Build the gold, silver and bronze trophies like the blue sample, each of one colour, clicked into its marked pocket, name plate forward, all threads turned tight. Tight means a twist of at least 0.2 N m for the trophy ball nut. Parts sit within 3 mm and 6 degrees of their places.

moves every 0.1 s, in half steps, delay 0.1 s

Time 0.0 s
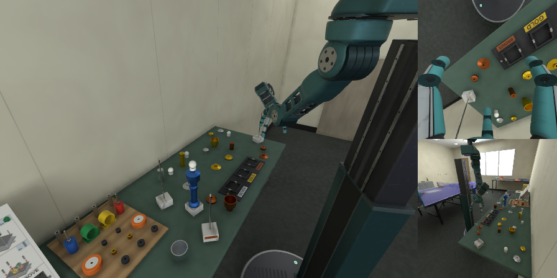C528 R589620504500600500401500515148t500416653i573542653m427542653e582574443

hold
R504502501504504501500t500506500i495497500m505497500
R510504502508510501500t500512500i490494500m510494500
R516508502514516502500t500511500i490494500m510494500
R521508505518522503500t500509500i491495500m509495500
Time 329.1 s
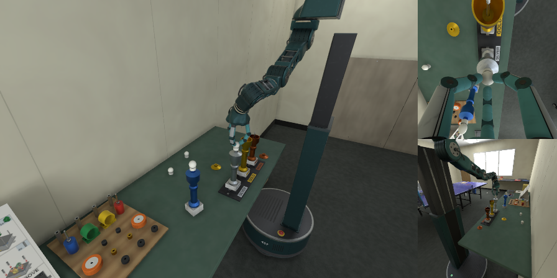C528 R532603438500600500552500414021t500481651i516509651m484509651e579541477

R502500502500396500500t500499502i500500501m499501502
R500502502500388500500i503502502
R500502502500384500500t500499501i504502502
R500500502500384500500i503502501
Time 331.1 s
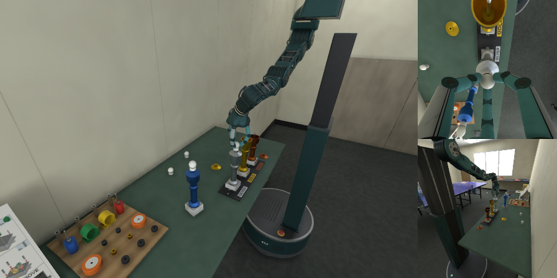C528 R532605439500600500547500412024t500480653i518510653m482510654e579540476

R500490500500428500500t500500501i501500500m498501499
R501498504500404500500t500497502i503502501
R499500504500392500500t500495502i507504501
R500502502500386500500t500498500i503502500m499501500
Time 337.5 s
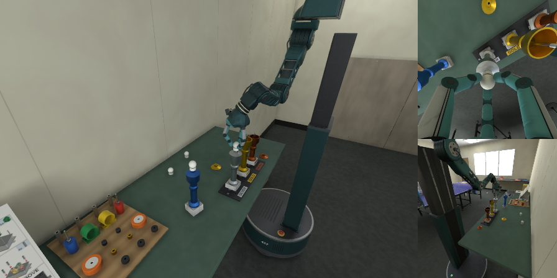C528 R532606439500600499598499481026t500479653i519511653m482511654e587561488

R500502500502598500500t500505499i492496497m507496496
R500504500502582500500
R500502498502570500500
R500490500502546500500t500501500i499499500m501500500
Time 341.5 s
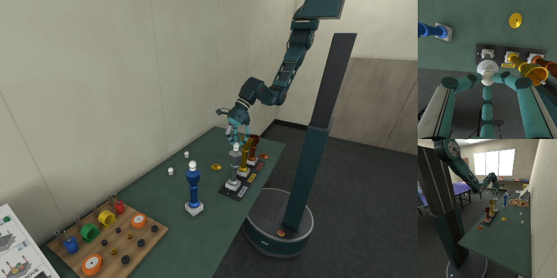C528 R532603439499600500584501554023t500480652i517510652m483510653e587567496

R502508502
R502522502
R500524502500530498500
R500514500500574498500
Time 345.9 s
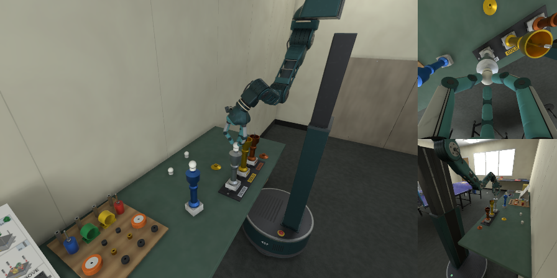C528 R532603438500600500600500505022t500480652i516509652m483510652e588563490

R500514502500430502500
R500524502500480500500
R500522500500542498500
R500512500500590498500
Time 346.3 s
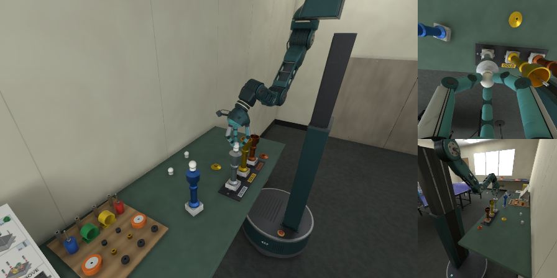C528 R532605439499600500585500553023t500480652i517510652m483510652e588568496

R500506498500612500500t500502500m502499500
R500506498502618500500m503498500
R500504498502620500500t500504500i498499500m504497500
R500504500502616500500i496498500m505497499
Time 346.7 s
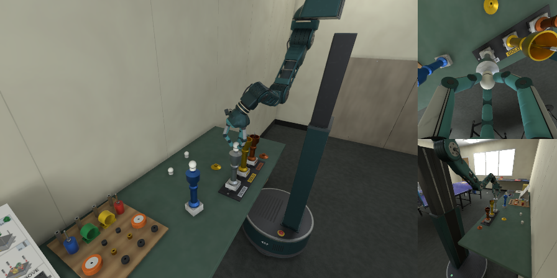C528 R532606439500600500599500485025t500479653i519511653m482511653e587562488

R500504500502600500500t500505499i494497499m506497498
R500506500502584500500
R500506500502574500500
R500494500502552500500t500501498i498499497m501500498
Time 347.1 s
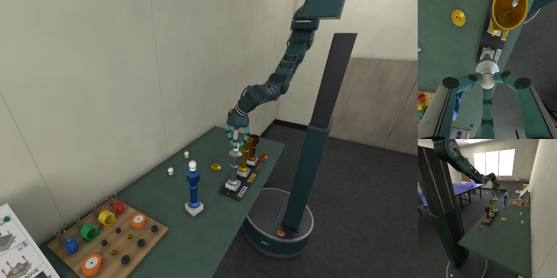C528 R532606439500600499565499424025t500480653i518511654m483510653e582547479

R500482500t500502497i497498496
R500480500500480500500i496498496m502499497
R500486502500440500500t500504497i496498497
R503496505500414500500t500502500i497498500m500500501
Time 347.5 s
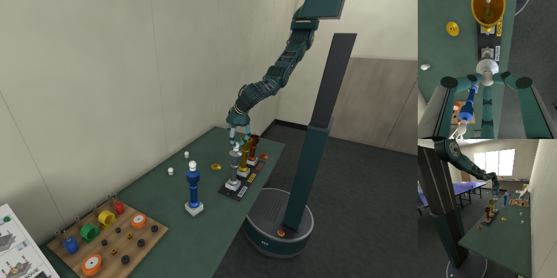C528 R532603438500600500552500414022t500481651i516509651m484509651e580542477

R502498502500398500500t500499502i500500502
R502500502500388502500i502501502
R500500502500384502500i503501502m500500501
R498500502500384500500
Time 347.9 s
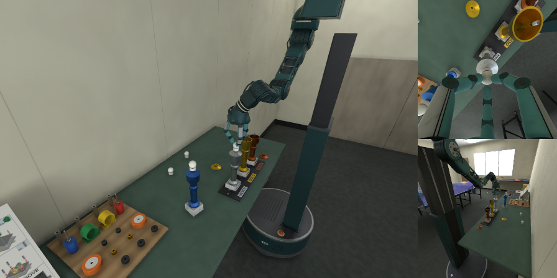C528 R533603438500600500595500468020t500481652i515509651m483510652e586558486

R498500502500386500500
R500500502500398502500
R500498502500440502500
hold
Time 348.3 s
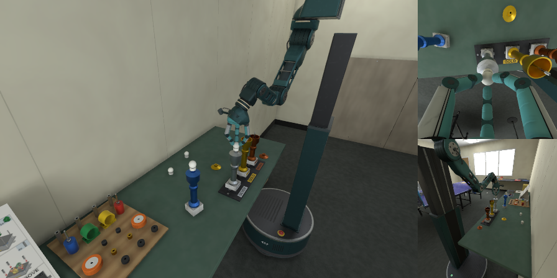C528 R532603438500600500589500546022t500481652i517510652m483510653e588567495

R500500500500498500500
hold
hold
hold
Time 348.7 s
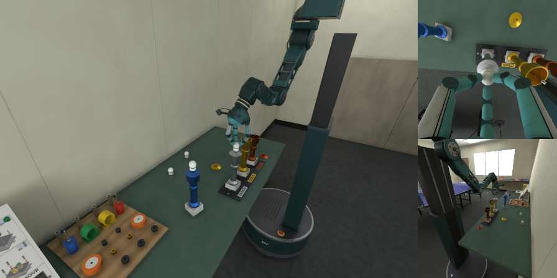C528 R532603438499600500584501554022t500481652i517510653m483510653e587567496

hold
R502500502
hold
hold
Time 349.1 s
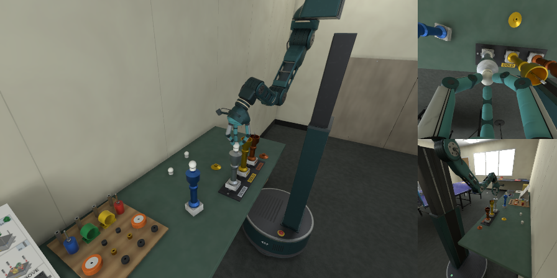C528 R532603439499600500584500554022t500481652i517510653m483510653e587567496

R500516502
R500526502500508500500
R500522502500546498500
R502512500500588498500m500500499
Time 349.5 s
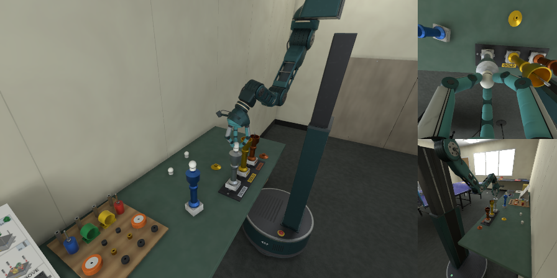C528 R532605439500600500587501549024t500480653i517510653m482510653e588568496

R500508500500610500500m502499498
R500508500502616500500t500503499i499499499m503498497
R500506500502618500500t500504499m504498498
R500504500502614500500t500505499i498499499m505497499
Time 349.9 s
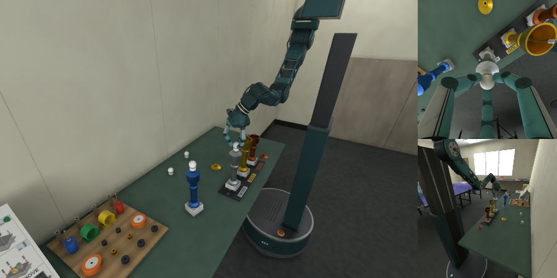C528 R532606439500600499597500474025t500479653i518510653m482511652e587562489

R500504500502600500500t500505499i497498499m506497499
R500504500502586498500
R500502500500576498500
R500492502500550500500
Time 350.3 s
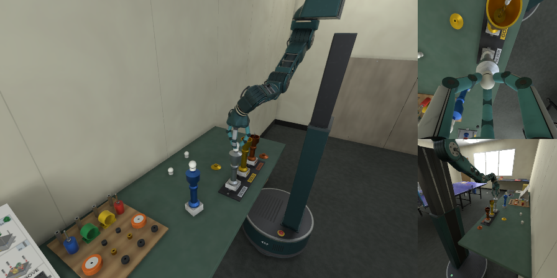C528 R532606439500600500559500419025t500480653i518511653m482510652e582547479

R500480502502516500500
R500480500500470498500t500500499i498499500m501499500
R502488500500430498500i498499500
R504498503500404500500t500496500i498499500
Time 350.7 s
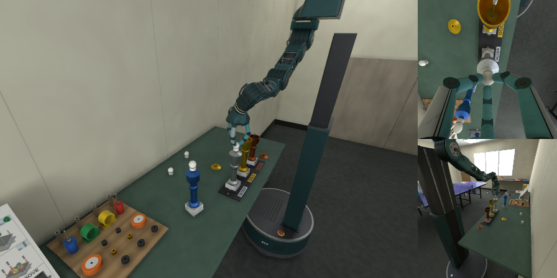C528 R532603439501600500566500425021t500481652i517510653m484509652e582547479

R502498502500392502500t500499500
R500500502500386500500i500500499
R500500502500386500500i501501500
R500500502500386500500
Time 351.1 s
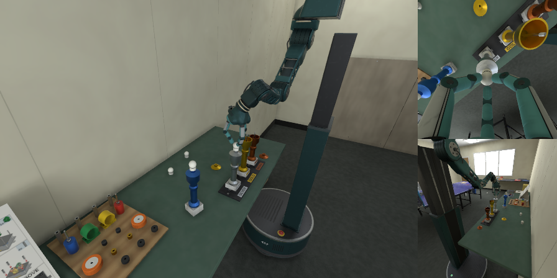C528 R532603439500600500599500485022t500480652i516509652m484509653e587559487

R500500502500384500500
R500508502500408502500
R500522502498454502500
R500524500498512500500
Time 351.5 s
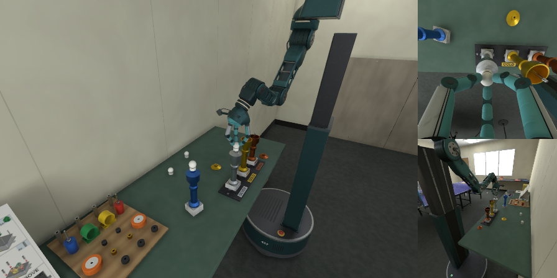C528 R532604439499600500585501553022t500480652i517510652m483510653e588567495

R500516500500568498500m499500500
R500508500502604498500t500502501m500500499
R500506500502618500500t500503501m502499499
R500506500502618500500t500505500i498499499m503498498
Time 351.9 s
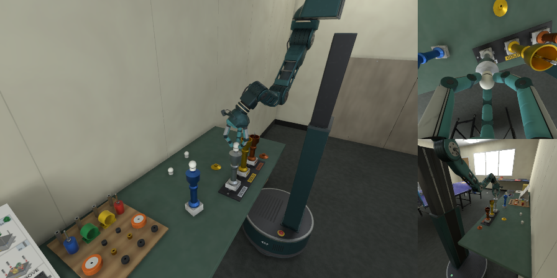C528 R532606439500600500600500506026t500479653i518510653m481511653e588565492

R500504500502618500500t500506499i497498499m505497498
R502504500502610500500t500507497i496497499m506497498
R500504500502594500500
R500504500502582500500
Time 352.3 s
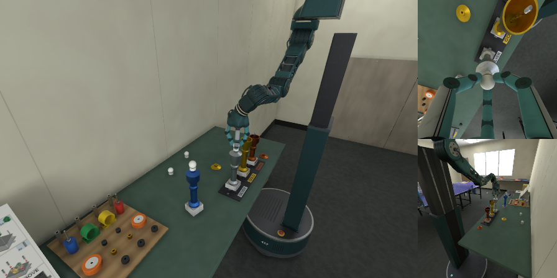C528 R532606439500600499574499433025t500480654i518510653m482511652e584553482

R500496500502564500500
R500482500502536500500
R500476500502496500500
R500482500500448500500t500499499i499499499m501499500
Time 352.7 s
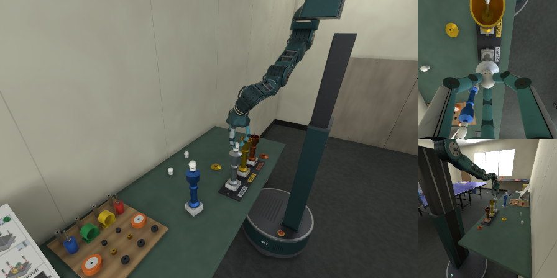C528 R532604439500600500547500412022t500481653i518510653m483510652e579539476

R504494503500416500500t500497499m498501501
R504500503500398502500t500494500i500500499
R502500502500390502500t500498501i501500500
R500500502500384500500t500501501
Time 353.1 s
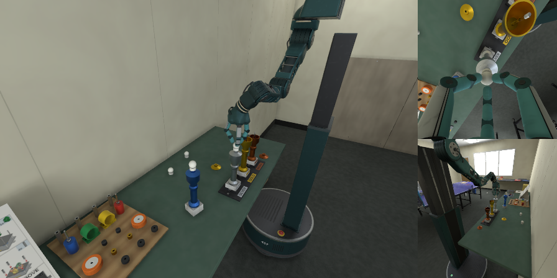C528 R533603439500600500589500455023t500478652i516509652m483510652e585554483

R497500504500384500500
R498500502500384500500
R498502502500392502500
R500514502500432502500
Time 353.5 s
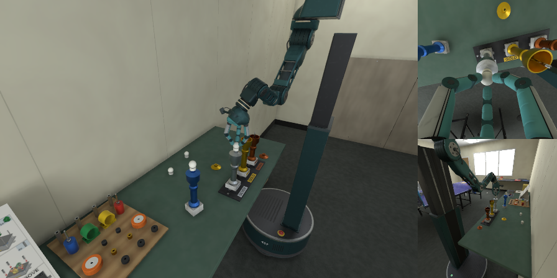C528 R532603439500600500593500535023t500480653i517510652m483510653e588566493

R500526502500482500500
R502522500500542498500
R502512500500588498500
R502506500500612500500t500502499i499500501m503498499
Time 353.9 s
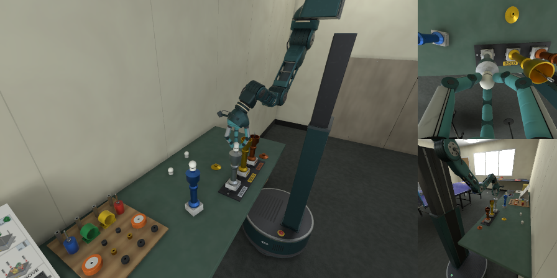C528 R532606439500600500594500535025t500479653i518510652m481511653e588567495

R500506500502618500500t500503498m504498498
R500504500502618500500t500505498i497498500m505497498
R500504502502616500500t500506498i496498499m506497498
R500504502502604500500t500507498i494497497m506496498
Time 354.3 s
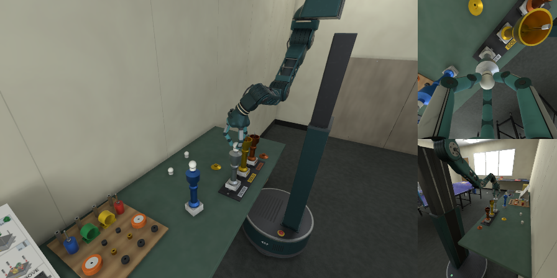C528 R532606439500600499590499456025t500479652i518511654m482510652e586559486

R500504502502588500500
R500502502502576500500
R500490502502550500500t500501500i498499499m501500500
R500478502502518498500t500502500
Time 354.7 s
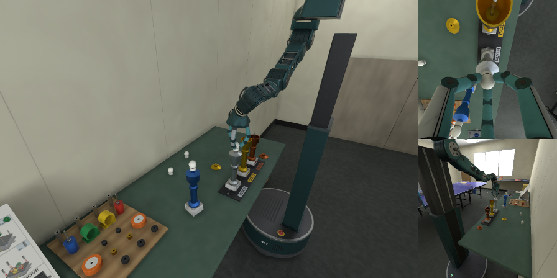C528 R532606439500600499550500413025t500479653i518511653m482510653e580543478

R500478500502470500500i497498498m502499499
R500488502500430500500t500503499i496498498m502499499
R503498505500404500500t500501500i498499499m501500500
R502498502500392500500t500499500i501500500
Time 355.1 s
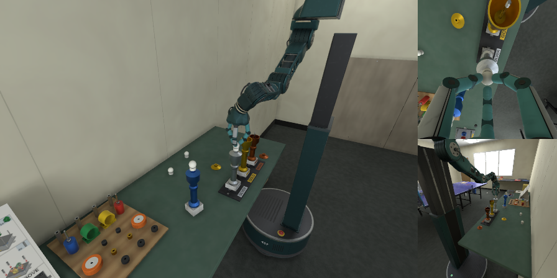C528 R532603439501600500572499431020t500482652i515509651m484510652e582548479

R502500502500388502500i502501501m499500500
R500502502500386502500
R500502502500384500500
R500500502500384500500
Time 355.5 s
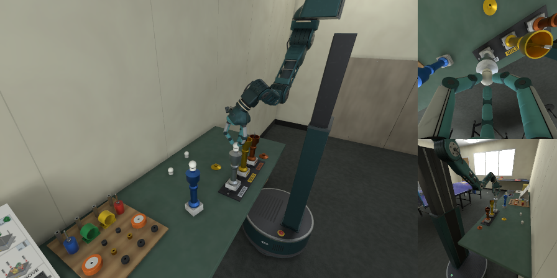C528 R533603439500600500600500505022t500480653i517510652m483510652e588563489

R498498502500410502500
R498498502500454502500
hold
hold
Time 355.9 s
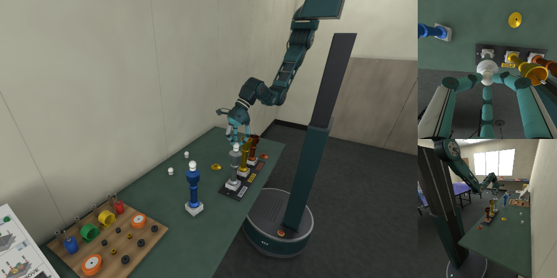C528 R532603439499600500584501554023t500480653i517510652m483510652e588567496

hold
hold
R502514502
R502526502500508500500
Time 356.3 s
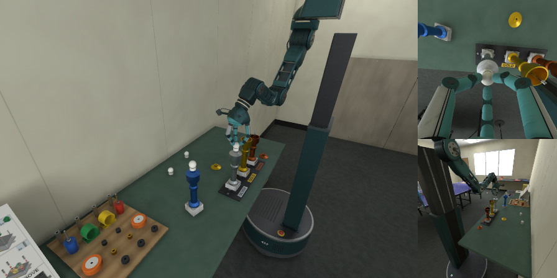C528 R532603439499600500584501554023t500480653i517510652m483510652e587568496

R502524502500546498500
R500512500500588498500
R500506500500610500500t500503499m502499500
R500506500502616500500t500504499m504498500
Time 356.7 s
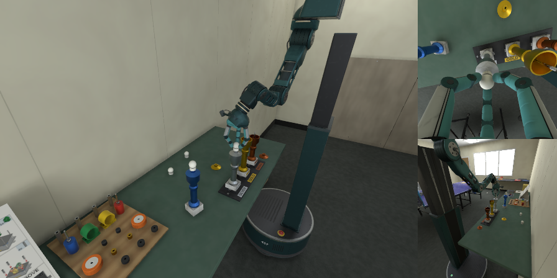C528 R532606439500600499599500516025t500479653i518510652m482511653e588566493

R500506500502618500500t500505499i499499501m505497500
R500504500502616500500t500506498m506496499
R500504500502600500500t500507498i497498500m507496498
R500506500502584498500
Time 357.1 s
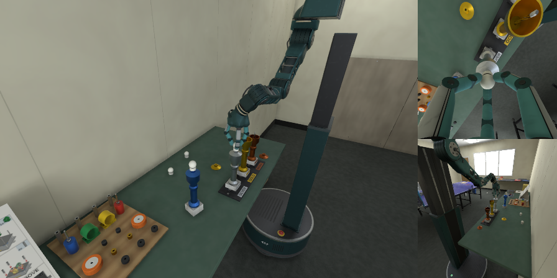C528 R532606439500600499579500439025t500480653i518511654m482510654e585555483

R500504500502574498500
R502494502502550500500t500500499i498499498m501500498
R502480502500520500500i497498497m501499497
R500480500500474498500i496497496
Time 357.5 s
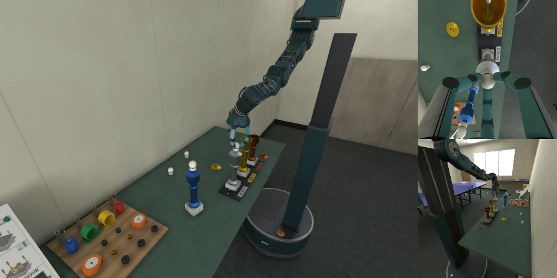C528 R532605439499600500546500411025t500480653i518511653m482511653e579540476

R500488500500432500500i496498496m503498497
R504496503500406500500i497498498m501500500
R504498503500394500500i501500501m499500501
R500500502500388500500i503501503m499501502
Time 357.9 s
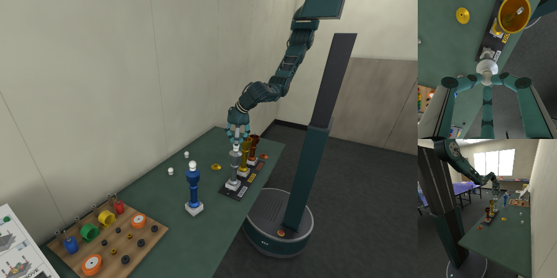C528 R533603439500600500583500444020t500480652i514508649m484509651e584552481

R498502502500384500500
R498500502500384500500
R500500502500384502500
R500506502498406502500
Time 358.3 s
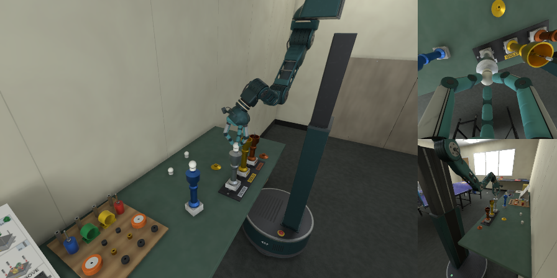C528 R532603439500600500597499524023t500480652i517510652m483510652e588564491

R500520502498450500500
R500524500500506500500
R500518500502562500500
R500510500502600498500t500501501
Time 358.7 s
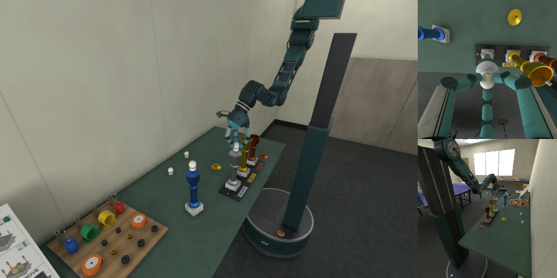C528 R532606439500600500593500537025t500479652i518510652m482511653e588567495

R500506500500616498500t500503501m502499500
R500504500500620500500t500504501m503498500
R500504500502620500500t500506499i497498500m505497499
R500504500504610501500i496498500m506496498
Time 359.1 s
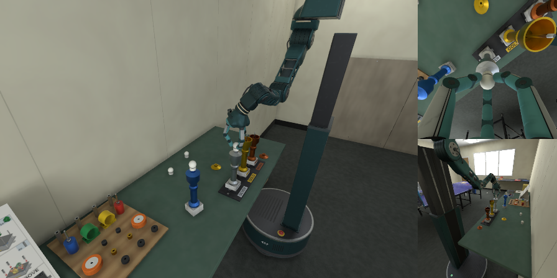C528 R532606439501600499594499467025t500480654i518511653m481511653e587561488

R502504500504594501500
R500506500502582500500
R500500500502568500500
R500488502502540500500t500501498i499499499m501499499
